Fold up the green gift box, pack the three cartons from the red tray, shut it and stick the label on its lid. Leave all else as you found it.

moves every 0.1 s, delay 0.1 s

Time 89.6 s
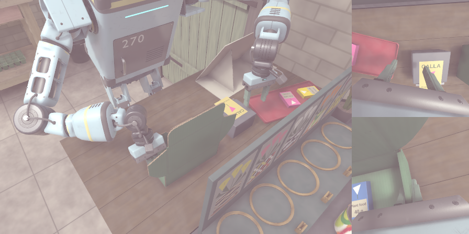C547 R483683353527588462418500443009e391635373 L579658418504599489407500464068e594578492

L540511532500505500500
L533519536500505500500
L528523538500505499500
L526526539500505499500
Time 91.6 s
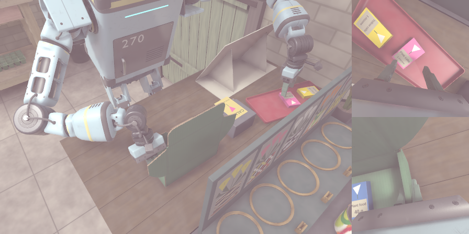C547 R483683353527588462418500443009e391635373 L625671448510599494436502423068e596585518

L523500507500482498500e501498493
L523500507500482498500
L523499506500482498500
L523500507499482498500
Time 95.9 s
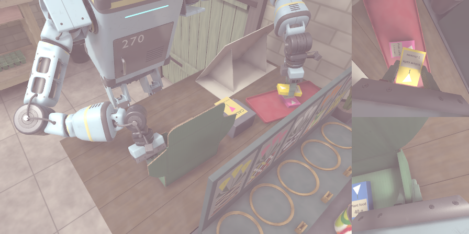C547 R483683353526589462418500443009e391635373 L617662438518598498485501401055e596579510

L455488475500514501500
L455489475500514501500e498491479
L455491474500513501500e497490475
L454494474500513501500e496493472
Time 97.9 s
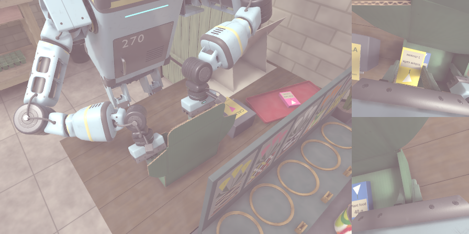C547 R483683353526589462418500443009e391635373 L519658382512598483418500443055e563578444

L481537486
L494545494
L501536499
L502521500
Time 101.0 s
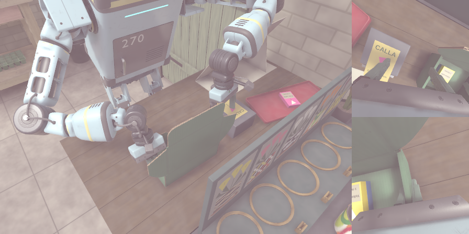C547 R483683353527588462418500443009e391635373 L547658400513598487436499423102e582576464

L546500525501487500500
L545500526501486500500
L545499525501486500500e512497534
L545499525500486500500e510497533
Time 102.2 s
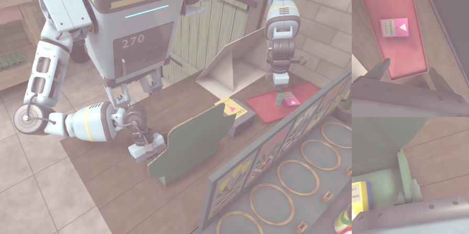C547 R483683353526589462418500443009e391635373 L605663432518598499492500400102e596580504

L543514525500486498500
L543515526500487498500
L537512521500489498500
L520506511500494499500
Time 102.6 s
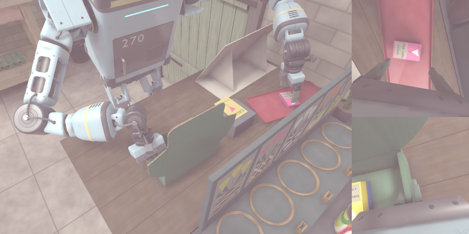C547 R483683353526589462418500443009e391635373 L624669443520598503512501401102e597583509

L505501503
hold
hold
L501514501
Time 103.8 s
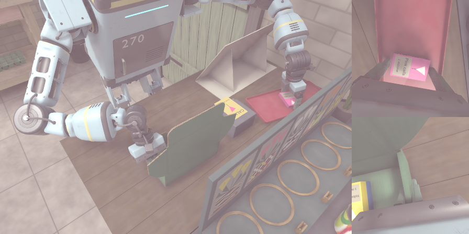C547 R483683353527588462418500443009e391635373 L630683446520598504517500402102e596589506

L500500500500500500485
hold
hold
hold
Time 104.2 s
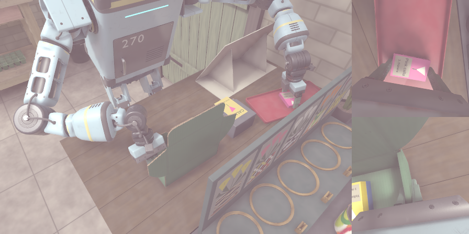C547 R483683353526589462418500443009e391635373 L630683446520598504517500402089e596589506

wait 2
L496479497500501500500
L489460493500503500500
L477459486500508501500
L465471480500512502500
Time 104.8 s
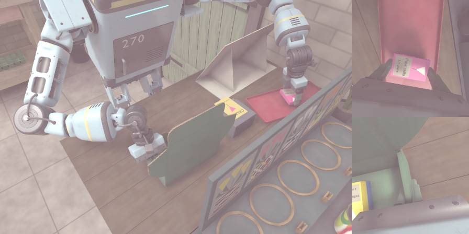C547 R483683353527588462418500443009e391635373 L628674445521598503515500401089e597586509

L459478475500515502500e499486494
L457480474500516501500
L457482474501516501500
L456484475501516501500
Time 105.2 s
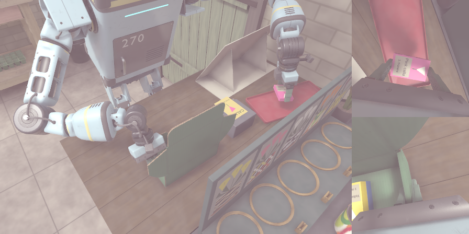C547 R483683353527588461418500443009e391634373 L611663436519598499494500400089e596580507

L457483474500515501500
L456485474499515501500e497490478
L456489473500516501500e496491474
L455495473500516501500e495495471
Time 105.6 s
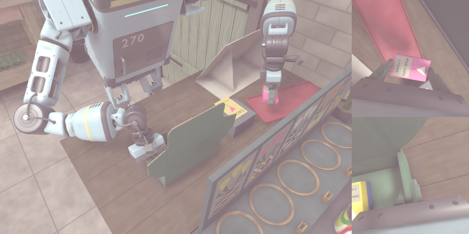C547 R483683353526589462418500443009e391635373 L592656425518598495472500404089e595576499

L455499473500516501500e493497468
L454501473500516500500e491499465
L454501472499516500500e489500464
L454503473499516500500e487500464
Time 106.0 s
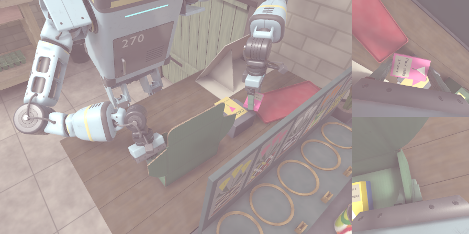C547 R483683353527588461418500443009e391635373 L573655413516598491450500414089e592575485

L455502473499515500500e485499464
L455501473499515499500
L454502473499516499500
L454501473499516499500
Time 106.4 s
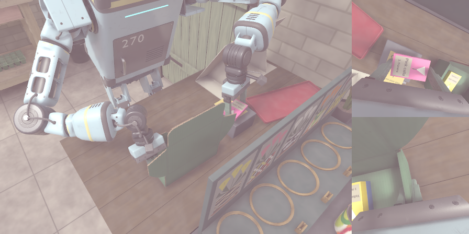C547 R483683353526589462418500443009e391635373 L553656402514598487431500428089e585575469

L454502473499512500500
L455501473499509500500e472503464
L455502473e468502464
L455502473
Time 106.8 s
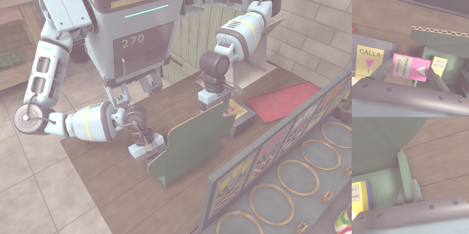C547 R483683353526589462418500443009e391635373 L533657391512598484419500442089e574577454

L455505473
L459511475
L472527481
L486539488
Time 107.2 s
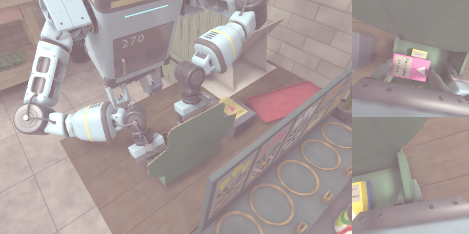C547 R483683353526589462418500443009e391635373 L514660380512598484418500443089e559580440

L496535495
L500521499
L501511500
L500508500
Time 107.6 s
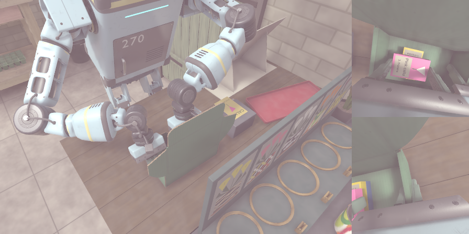C547 R483683353526589462418500443009e391635373 L510672376512598483418500442089e553589437

L500504500
hold
L501500500
hold
hold
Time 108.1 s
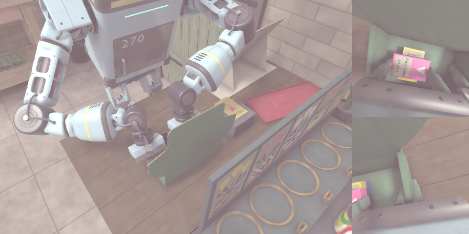C547 R483683353526589462418500443009e391635373 L511675377512598483418500443089e553590437

hold
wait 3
L501501500500500500513
hold
L500500500
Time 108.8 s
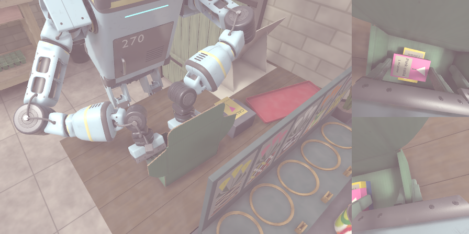C547 R483683353526589462418500443009e391635373 L511675377512598483418500443102e553590437

hold
L498489502
L496471505
L502461510498500498460
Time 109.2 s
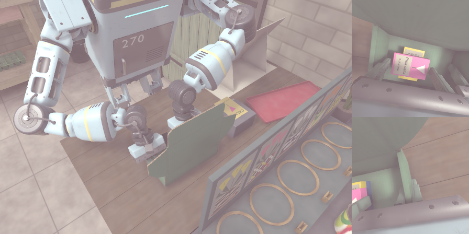C547 R483683353526589462418500443009e391635373 L511674377511598483418500443102e554590437

L512465517494500495460
L524478522491500493460
L534492525490500493460e527480523
L535509519490500493472
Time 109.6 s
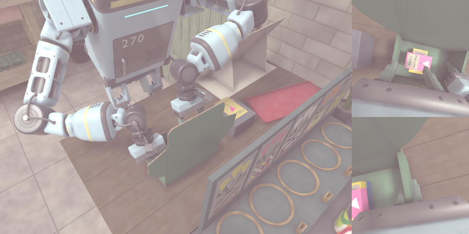C547 R483683353527588462418500443009e391635373 L517659384519594473418500443060e561578442

L529526507490500493500
L519539497493500495500
L513543489497500497500
L508538490499500499468
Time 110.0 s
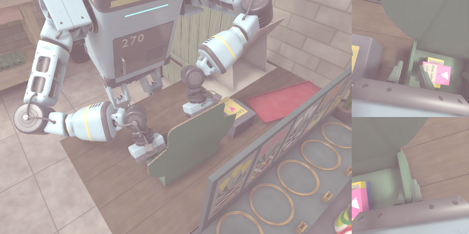C547 R483683353526589462418500443009e391634373 L528671386526589462418500443040e567581447

L504528495
L501515499
L499506500
hold
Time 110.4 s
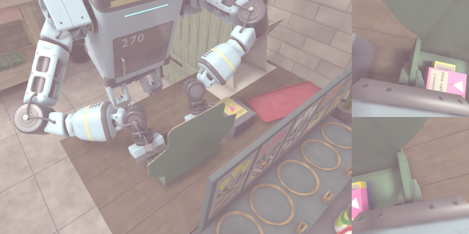C547 R483683353526589462418500443009e391634373 L530680384527588461418500442009e566590445

hold
hold
B494496498
B484489494
B472481489
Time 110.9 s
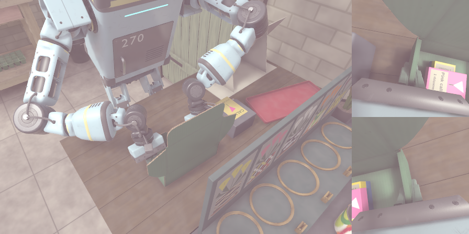C547 R482683353526589462417500444009e390634374 L529680384527588461418500443009e565589445

B463474485
B457470483
B454469482
B454469482
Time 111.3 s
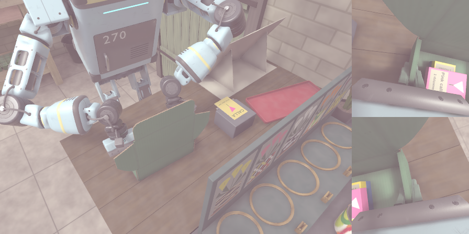C547 R460683359525589461415500447009e369635383 L509680388525588460416500446009e547590447

B458472484
B465477486
B475483490
B486490494
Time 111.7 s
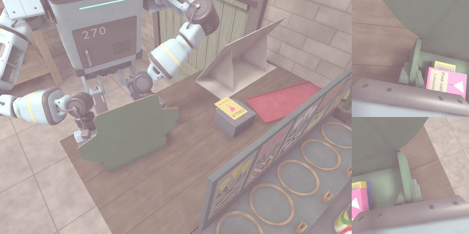C547 R431683368523589460413500451009e344635395 L481680394523588459413500450009e525590451

hold
hold
hold
hold
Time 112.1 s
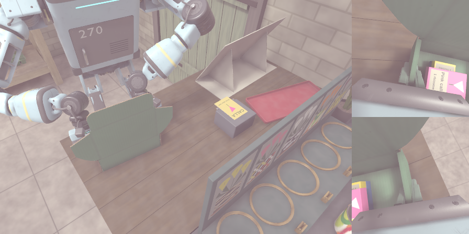C547 R428683368522589459413500451009e339634398 L478680395523588459413500451009e520590452

hold
R500500500500500500527 L500500500500500500500
R499498500
R497492502
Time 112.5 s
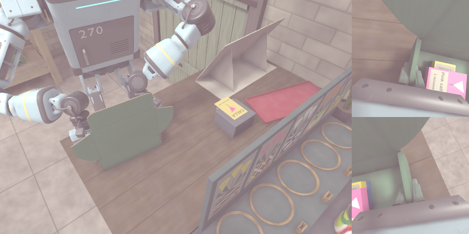C547 R429683368522589459413500451013e339634398 L479680395523588459413500450009e520590452

R496485505
R495479507
R494476509
R494474509501496500500
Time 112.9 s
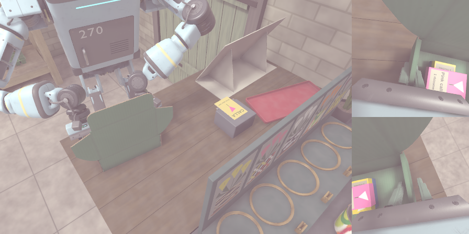C547 R427676371522589459413500451036e338633397 L478680395523588459413500450009e520590452

R494474508502492499500
R491475505503487498500
R489476502504483497528
R485478497504482496500
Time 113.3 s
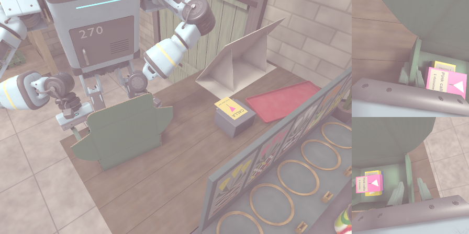C547 R424664374530589466421503439037e332627396 L478680395523588459413500450009e520590452

R482481492504482496500
R480484488503481495500
R480486486503481495500
R480488485502482494500
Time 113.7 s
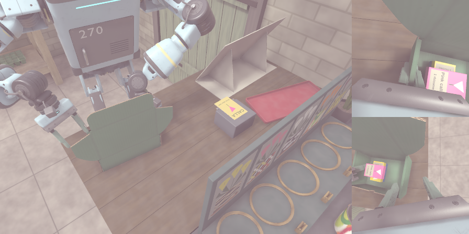C547 R416656370543588480441511420064e318616398 L478680395523588459413500450009e520590452

R480488485502482493500
R481488483501482493500
R485488481501482493500
R492490478500482492500
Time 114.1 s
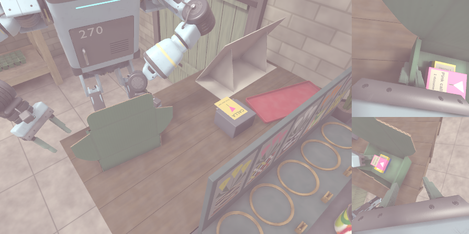C547 R407651363555583495465518408064e309607402 L478680395523588459413500451009e520590452

R499492475500483491500
R507495475500483491500
R512497475499483491500
R514498475498483490500e530513484
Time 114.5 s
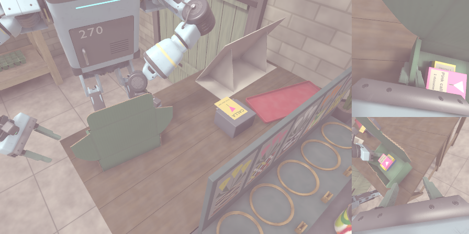C547 R408648353565575511492521403064e313610399 L478680395523588459413500451009e520590452

R514498476498484489500
R514498475498485489500
R514499475498485489500
R515498475498486488500
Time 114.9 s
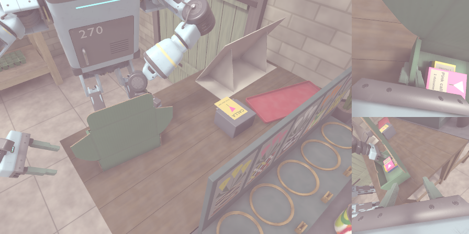C547 R413647342572565525518517403064e327615392 L478680395523588459413500451009e520590452

R515498477498486488500
R516499482498488488500
R518499486498490489500
R519500493498491490500
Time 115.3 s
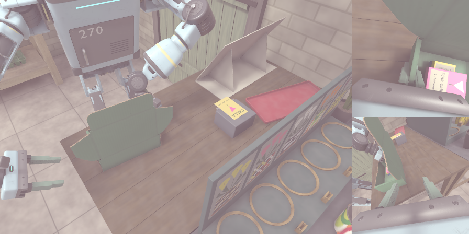C547 R420646333576552539540510409064e348616385 L478680395523588459413500451009e520590452

R522500503497490489500
R523501511498492491500
R521500516
R513500521
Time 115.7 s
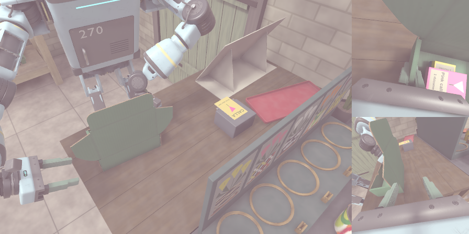C547 R429646334577543547551501414064e364613382 L478680395523588459413500451009e520590452

R500499527500500500500
R492498530e456518513
R494497531
R501498531
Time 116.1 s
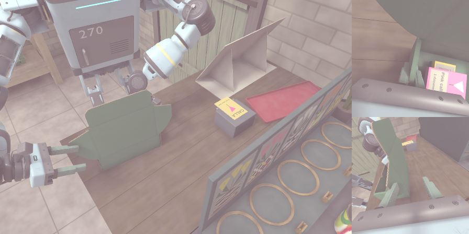C547 R430645347577543547552500414064e351622387 L478680395523588459413500451009e520590452

R510498529
R516498525
R520498521
R523498518
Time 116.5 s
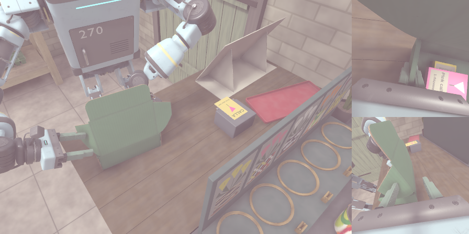C547 R433644356577543547552500415064e342626391 L479680395522588458413499451009e521590452

R524499515
R524500512500501500460
R519500508500501500460
R513500503500500500460
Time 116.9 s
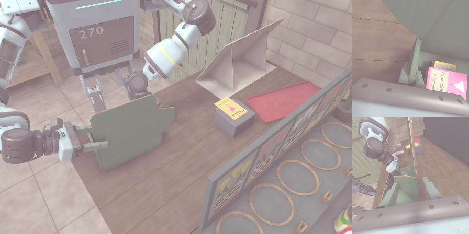C547 R444644364577542547552500414054e346628391 L479680395523588459413499450009e520590452

R507500500500500499460
R503501499500500500490
R500501499500500500491
R500500500500500500493
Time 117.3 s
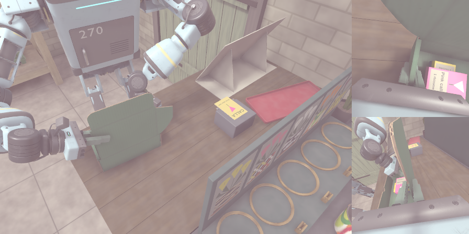C547 R447644364577542547552500415021e348628391 L478680395523588459413500450009e520590452

R500501500500500500480
hold
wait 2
L500500500500500500523
hold
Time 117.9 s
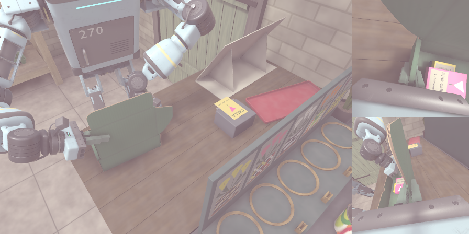C547 R446644364578542547552500414008e348629391 L478680395523588459413500450009e520590451

hold
hold
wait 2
L500496501
L499488504
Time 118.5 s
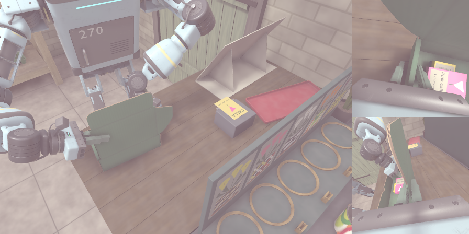C547 R446644364578542547552500415008e348629391 L478680395523588459413500450032e520590451

L497479507
L494472511
L494467512
L494465511
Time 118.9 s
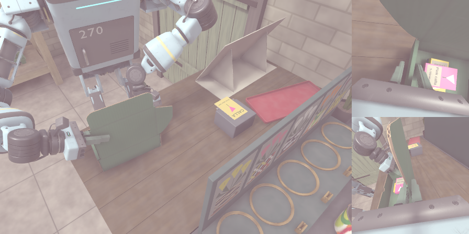C547 R446644364578542547552500415008e348629391 L477674397523588459413500451032e522584453

L496465510500501504468
L498464507499503512500
L502464503498504517500
L504464500498504518500e532486535
